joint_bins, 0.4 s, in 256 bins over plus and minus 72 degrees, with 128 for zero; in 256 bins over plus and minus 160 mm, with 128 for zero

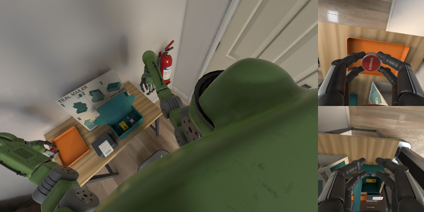R joints 16 2 61 46 74 -151 -141, 526 -270 180, -5 20 -98, -98 -22 0, 22, tips 18 -19 147, 18 18 147, -18 19 147, -18 -19 147. L joints 26 20 29 54 134 129 -60, 544 428 116, 0 0 -100, 98 22 0, 24, tips 19 20 146, 18 -20 145, -18 -21 145, -18 21 145. Torso joints 841. Base. Camera 86 -37 820, 39 -30 -87, -61 -79 0

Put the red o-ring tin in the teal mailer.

127 130 127 127 127 129 128 44 128 128 128 128 128 128 128 128 128 128 128 128 128 131 125 125 130 125 129 20 128 128 128 128 128 128 128 128 128 128 128 128 128 97 68 138
